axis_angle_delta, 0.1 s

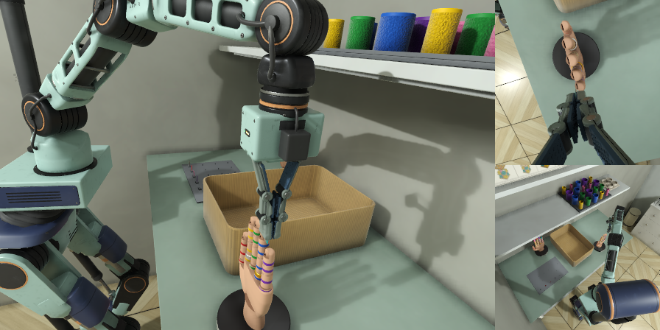R 491 -434 274, 0 0 -100, 99 17 0, 1. Base. Camera 377 -792 531, 18 90 -39, 98 -17 6

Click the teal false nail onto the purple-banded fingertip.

position: -0.2 -0.2 -0.6; rotation: 0.08 0.99 -0.07 0.5; gripper: 0.0
